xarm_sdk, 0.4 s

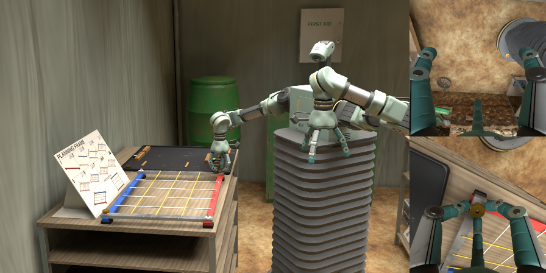R 392 -288 60, 0 0 -100, 63 78 0, 29, tips 0 -24 146, 20 11 146, -19 11 146. L 383 417 327, 0 0 -100, 0 -100 0, 142, tips 0 82 147, 71 -41 147, -71 -41 147. Base. Camera 1287 1457 743, -41 -88 -26, -90 43 -2
right.set_servo_cartesian([392.0, -288.1, 60.3, -179.8, 0.1, 141.2])
right.set_gripper_position(176)
right.move_thumb(0.0, -24.0, 145.9)
right.move_index(19.6, 11.0, 146.4)
right.move_middle(-18.9, 10.6, 146.3)
left.set_servo_cartesian([382.6, 416.6, 327.3, 179.9, 0.1, 0.1])
left.set_gripper_position(850)
left.move_thumb(0.0, 82.0, 146.6)
left.move_index(71.1, -41.1, 146.5)
left.move_middle(-71.1, -41.0, 146.5)
base.move(0.0, 0.0, 0.0)

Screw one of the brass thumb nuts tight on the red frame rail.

right.set_servo_cartesian([390.3, -288.2, 60.6, -180.0, 0.1, 202.5])
right.set_gripper_position(216)
right.move_thumb(0.0, -25.3, 145.9)
right.move_index(22.2, 12.9, 146.5)
right.move_middle(-22.6, 13.2, 146.4)
left.set_servo_cartesian([382.6, 416.6, 327.3, 180.0, 0.1, 0.0])
base.move(-0.1, 0.0, 0.0)
